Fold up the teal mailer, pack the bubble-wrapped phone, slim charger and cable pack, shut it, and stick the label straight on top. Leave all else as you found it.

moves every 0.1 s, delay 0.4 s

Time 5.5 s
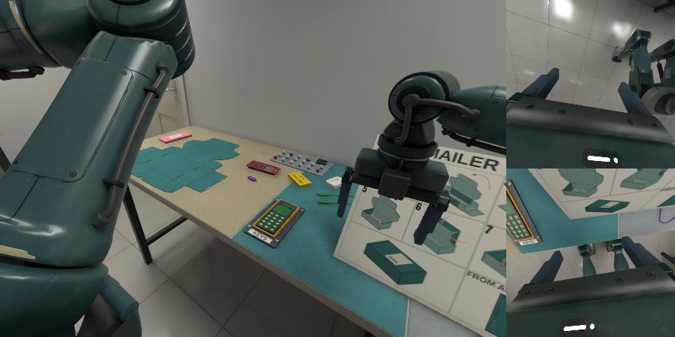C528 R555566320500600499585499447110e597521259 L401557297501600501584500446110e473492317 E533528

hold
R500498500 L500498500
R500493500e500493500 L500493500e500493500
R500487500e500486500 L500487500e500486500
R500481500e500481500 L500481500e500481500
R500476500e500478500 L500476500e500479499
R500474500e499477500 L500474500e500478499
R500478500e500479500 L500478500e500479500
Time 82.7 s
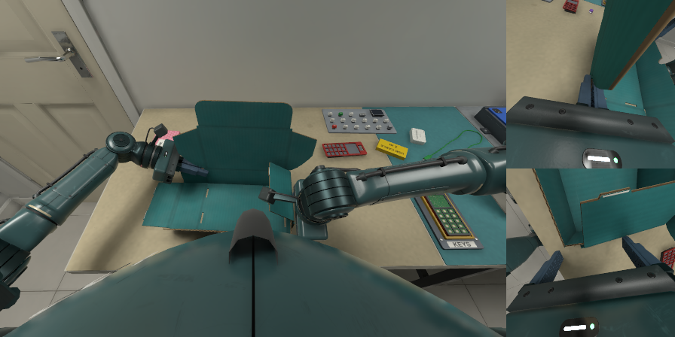C552 R528617303500596526500474596110e602557297 L469619340589546499499501400002e396587269 E500552

R489503501
hold
R499502500
hold
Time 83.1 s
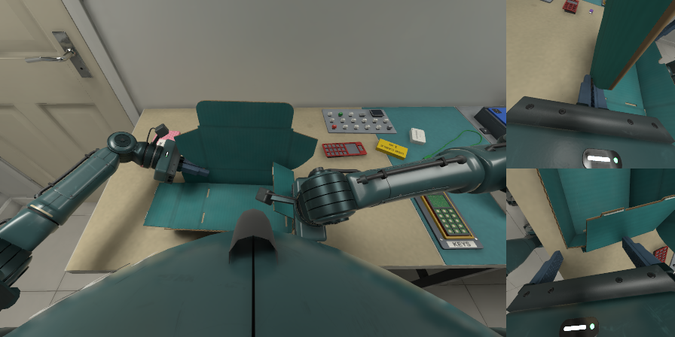C552 R525615303500595530499470595110e599557299 L470619340589546499499501400002e397587270 E500552

R500501500
R499501502499500500487
R497500505499501500500
R495500507499502500475
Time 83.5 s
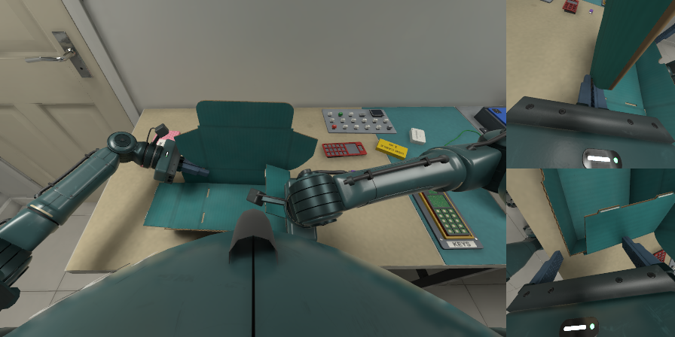C552 R522615303500595531499469595110e596558301 L470619340589546499499501400002e397587270 E500552

R493500507
R492500508499500501480
R494499510
R494499508499500500494
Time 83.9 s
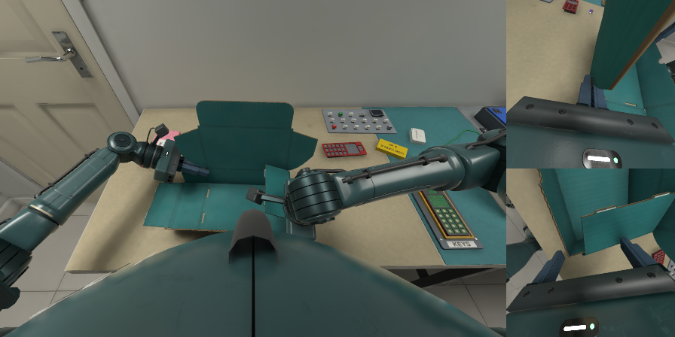C552 R522615304501595531500469595099e595558301 L470619340589546499499501400002e397587270 E500552

R494500505498500500500
R494502503495500501500
R492504502490500501497
R490506501486500501494
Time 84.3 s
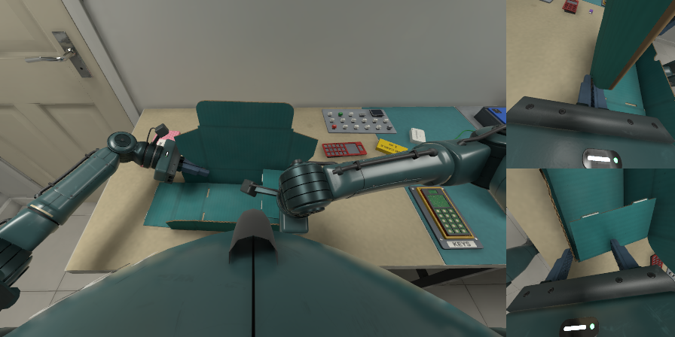C552 R519615307501595530501470595070e593558302 L470619340589546499499501400002e397587270 E500552

R489508501484500500500
R491510500482500501492
R494511498480500501500
R497512498480500501491
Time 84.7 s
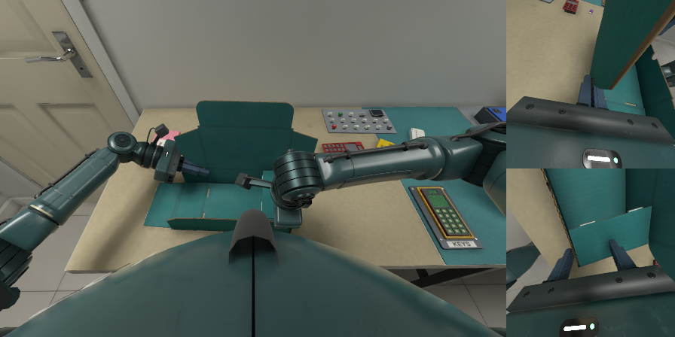C552 R516615308501598522502478598066e591558303 L470619340589546499499501400002e397587270 E500552

R501514494481500500500
R505514491483500499489
R509514488483500498500e499507497
R512512489484501498491e501506497
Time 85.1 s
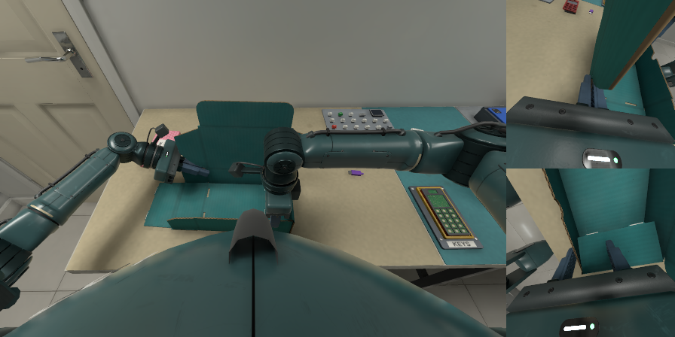C552 R513618307501600495502505600055e587560304 L470619340589546500499501400002e397587270 E500552

R513509489485501497500
R514506493489501497497
R511503496
R509502499498500499500
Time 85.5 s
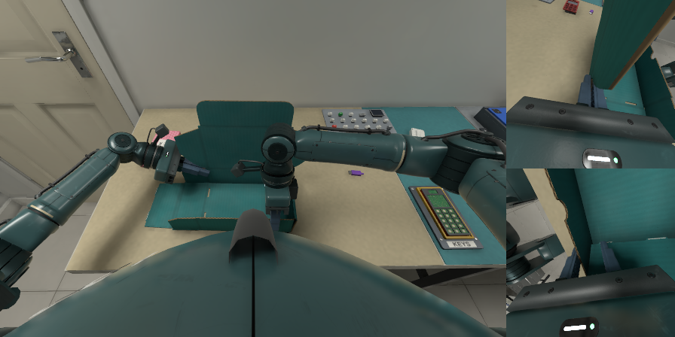C552 R514623303502595468501532595036e586564304 L470619340589546500499501400002e397587270 E500552

hold
hold
R501500501
hold
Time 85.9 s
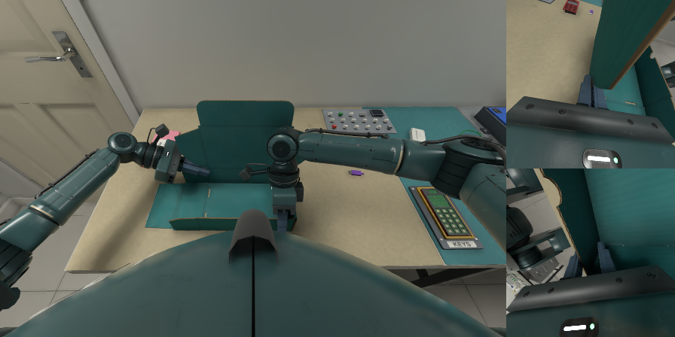C552 R518625300504588453504546588027e587566302 L470619340589545500499501400002e397587269 E500552

R502500502
R505500503
R507499503500500500497
R506500502
R505501501
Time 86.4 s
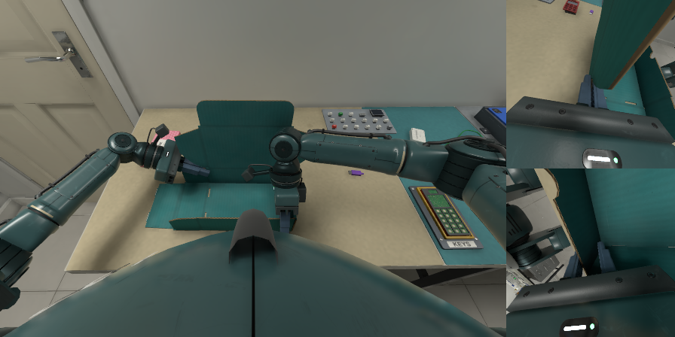C552 R519625300504588453504547588027e588566302 L470619340589545500499501400002e397587269 E500552

R505501501
R504502500
hold
hold
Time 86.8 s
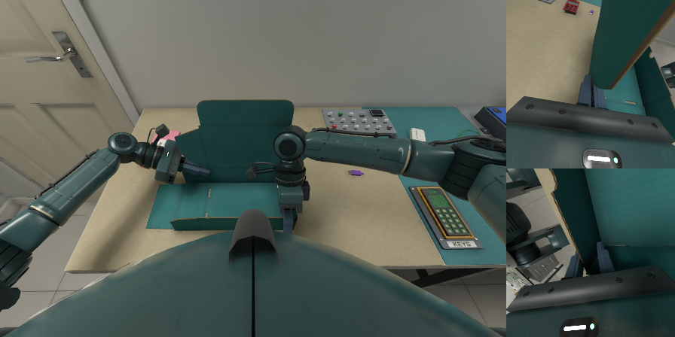C552 R521625301504588453503547588024e589565301 L470619340589545500499501400002e397587269 E500552

R502506497
R502510495
R502515492
R503518490
R501518490
R500519489
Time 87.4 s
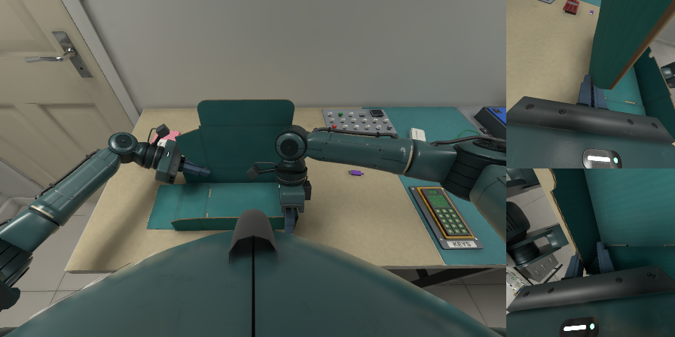C552 R522625301504589454503546589024e590565301 L471619340589545500499501400002e397587269 E500552

R497519488
R495519487
R494518487 L499511500499500504500
R494517487
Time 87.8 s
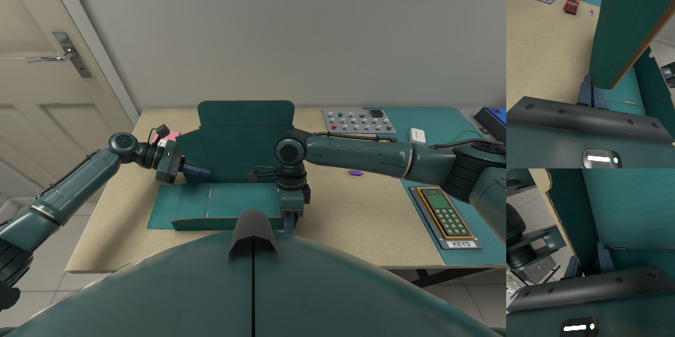C552 R522627301504590456503544590026e590566301 L471619340589545500499501400002e397587270 E500552

hold
hold
hold
R496507492490499500504
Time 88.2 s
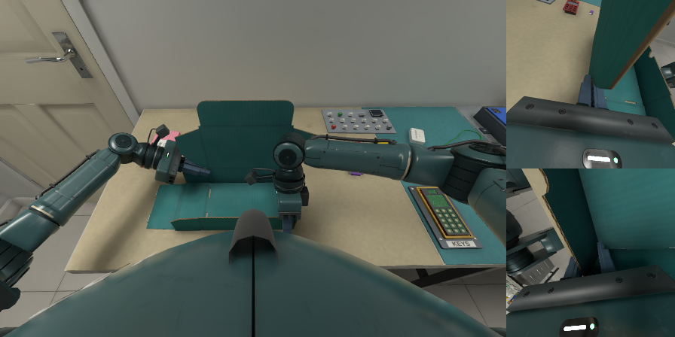C552 R521629301504591460504540591026e589566301 L470619340589545500499501400002e397587270 E500552

R496498497490499500508
R495492502
R494489505
R494489504
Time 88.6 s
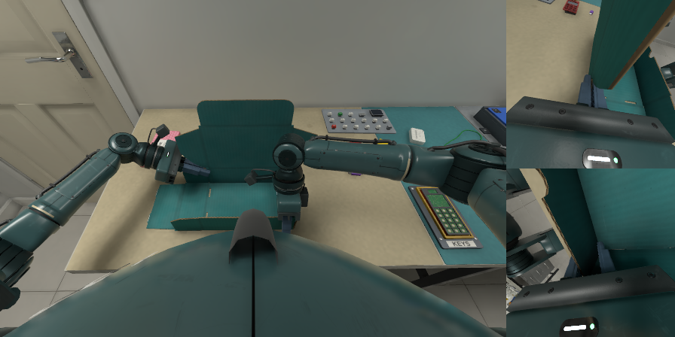C552 R521629301504592460505540592027e589567301 L470619340589545500499501400002e397587270 E500552

R495492502498499500500
hold
hold
hold
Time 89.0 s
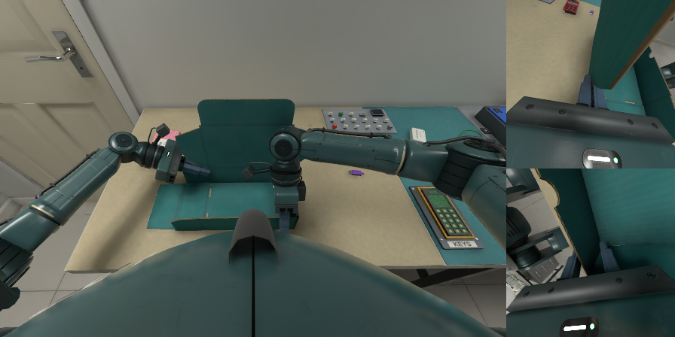C552 R519624301504589454504546589034e587566302 L471619340589545500499500400002e397587269 E500552

R505502501500500499500
R510504500500500498500
R511505500
R509505499
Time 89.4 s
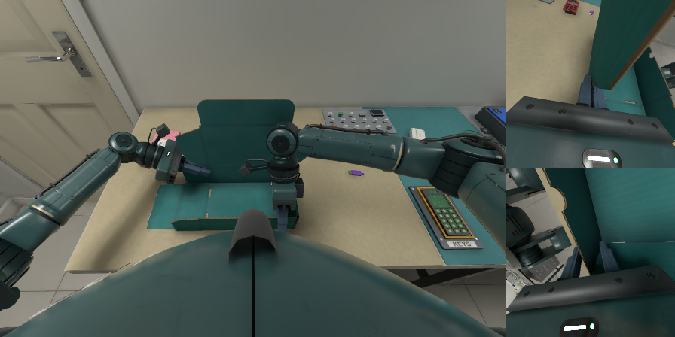C552 R518623301504588453504547588034e586565303 L471619340589545500499500400002e397587270 E500552

R506507500
R503510500e501500499
R502513501
R501514501
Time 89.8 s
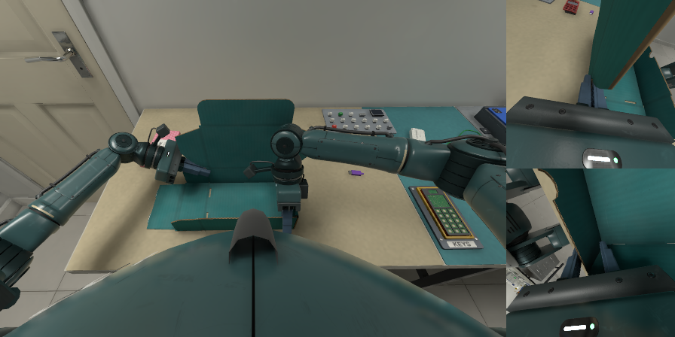C552 R521624301506588453504547588034e588565302 L470619340589545500499500400002e397587269 E500552

R500516501
R499516500
R498516500496500500497
R496517499495500500500
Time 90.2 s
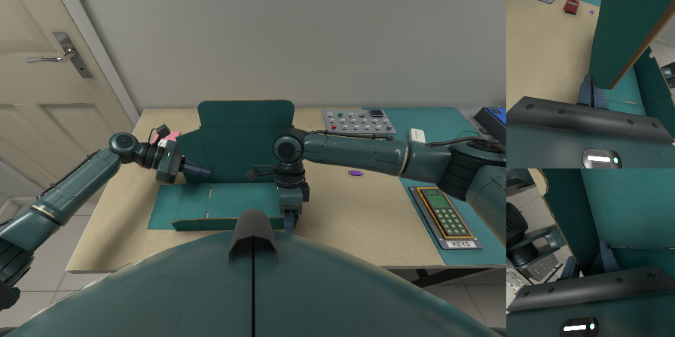C552 R522627301506589454504546589034e589566302 L471619340589545500500501400002e397587270 E500552

R495516499
R500501502499500500510 L500502503499500500500
hold
hold
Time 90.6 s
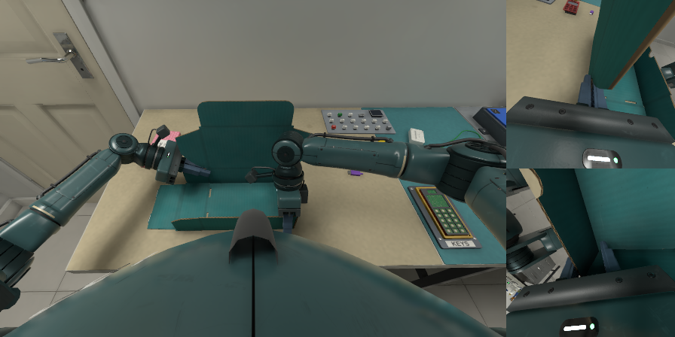C552 R521629302506591458504542591035e588566302 L470619341589545500500501400002e397588270 E500552

R499501499496500499493
hold
hold
R497495502497496501510
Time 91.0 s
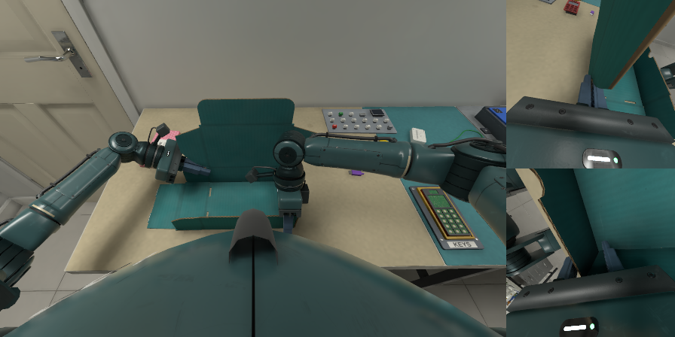C552 R522629302505592460504540592045e590566300 L471619340589545500500500400002e397587269 E500552

R495488505497493502513
R495482509502495502500
R496477512508498502521
R497474513512499503500
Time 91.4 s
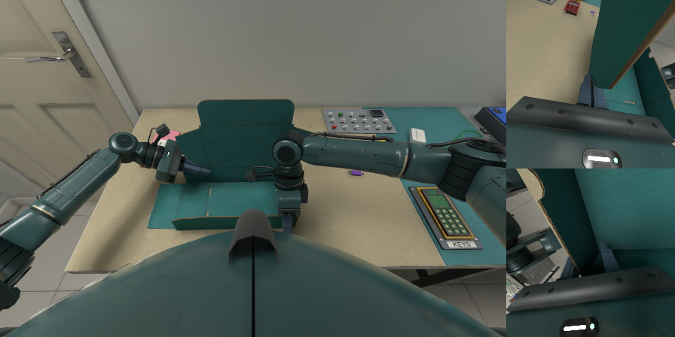C552 R522628302506591459504541591035e589566301 L471619340589545500500501400002e397587269 E500552

R498474513513500503531
R498475512513500503500
R499478510513500502500
R500487506508500501500
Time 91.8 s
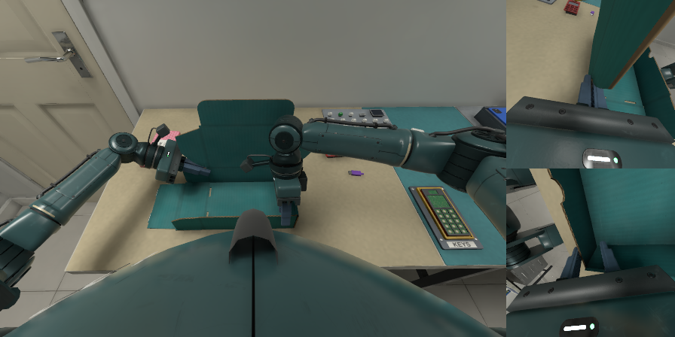C552 R519620306506594465497535594035e588562303 L470619340589545500500500400002e397587269 E500552

hold
R500501501
hold
R500501501501502501497 L499502500500500500514
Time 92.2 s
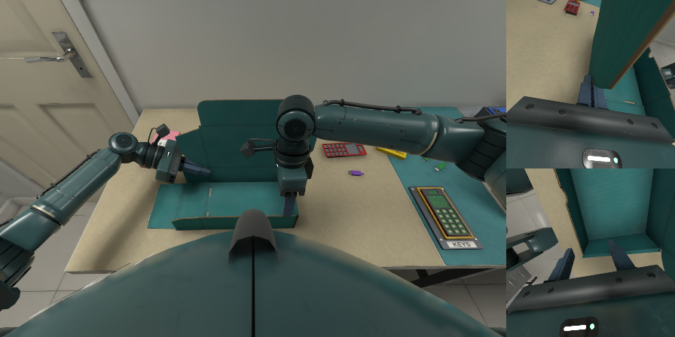C552 R519609311502599484496516599066e591556304 L470619340589545500500501400002e397587269 E500552

R501501506506516504500
R502500513511531507497 L498500500500500500521
R503500516513537508500e522502486 L493495500
R503499517514539508497 L484491500501500500505
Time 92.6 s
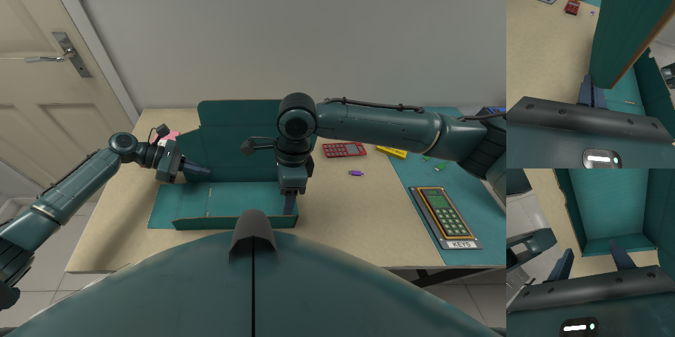C552 R519609311502599485496515599066e592555304 L471619340589545500500501400002e397587269 E500552

R504500517514539508500 L473486500
R505499517514538509497 L465482500500500500497
R506499516514538509500 L459478502
R506499516514539509497 L458479503500499502486
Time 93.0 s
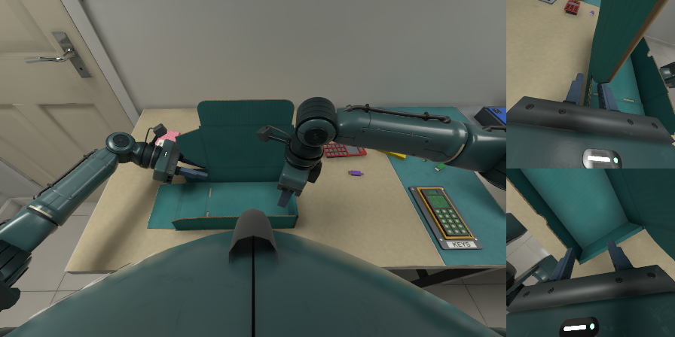C552 R520609317489599504540501592057e598556299 L468618340589545500500500400029e396587269 E500552

R507498516514539508500 L468491503501495511500
R507500516513537508493 L482504503501491520482
R506513511510527506500e493516497 L490511503501488525500
R504528507506516504492e495515495 L492512503501487526500
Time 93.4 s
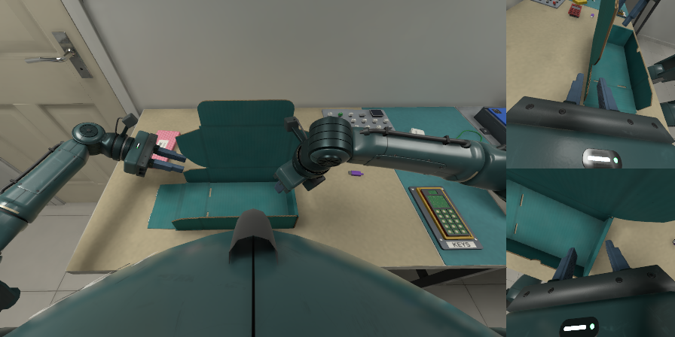C552 R522609324486594532584494553051e604560294 L452610341589546501500501400022e390582267 E500552

R502539503503507502500 L495508502501492517500
R501543501501502500484
R500534500
R500522499500500500480
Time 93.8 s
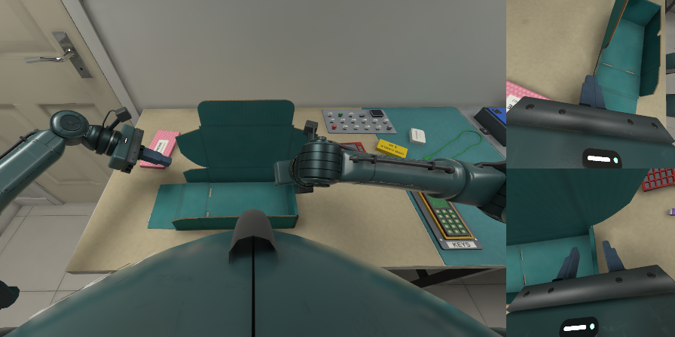C552 R525613330497586552600498508040e601567293 L444612342570570513514505401000e383575263 E500552

R500514499
R500510500
R500510499
hold
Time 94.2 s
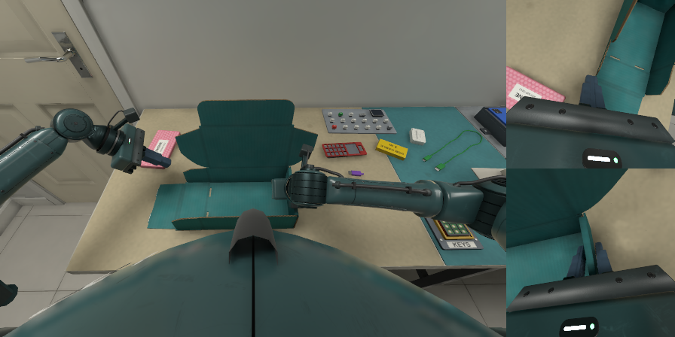C552 R525628331499585553600499504015e600575289 L443613342562576517518507402000e381572263 E500552

hold
hold
hold
hold
L501501501
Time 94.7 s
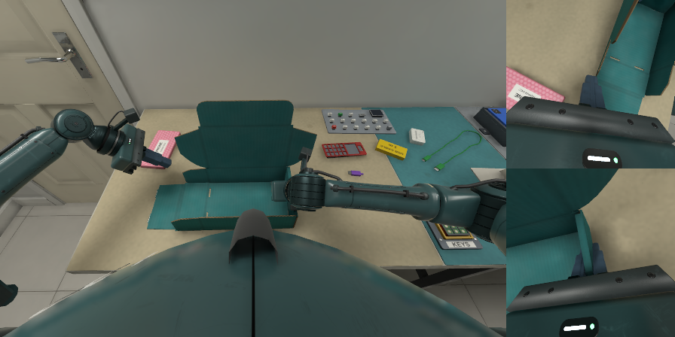C552 R525629331499584554600499504009e599576288 L443613342562576517518507402000e381572263 E500552

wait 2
L500501501
hold
L501502501
L505505503
L509510505
L514516508500501500500
L519521510
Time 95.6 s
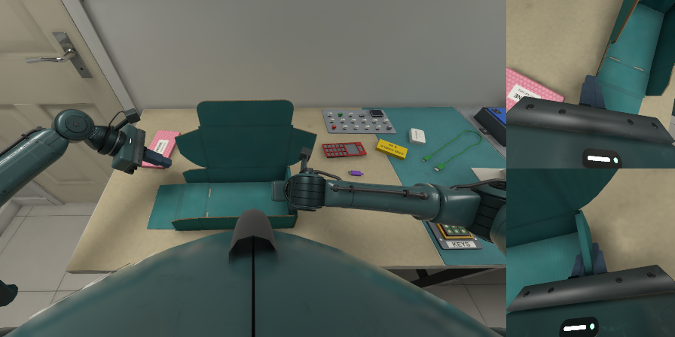C552 R525629331499584554600499504009e599576289 L443613342562576517518507402000e381572263 E500552

L522523510499502500500e516511515
L520522508499499500500
L509515492498483499500
L499508475496466497500
